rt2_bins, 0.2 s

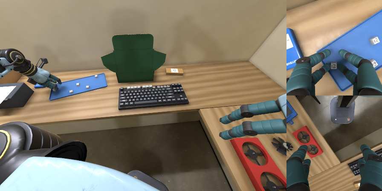R 284 -150 1255, 0 0 -100, 0 100 0, 112, tips 19 -66 131, 19 66 131, -19 66 131, -19 -66 131. L 320 679 1031, 30 6 -95, 20 -98 0, 17, tips 19 17 131, 19 -16 130, -19 -16 130, -19 15 130. Base. Camera 122 34 1475, 58 27 -77, 42 -91 0

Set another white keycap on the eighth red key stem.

0 128 128 128 128 128 128 0 128 128 128 128 128 128 128 128 128 128 128 128 128 127 126 128 128 128 228 128 125 128 128 130 128 128 130 128 128 126 128 128 128 128
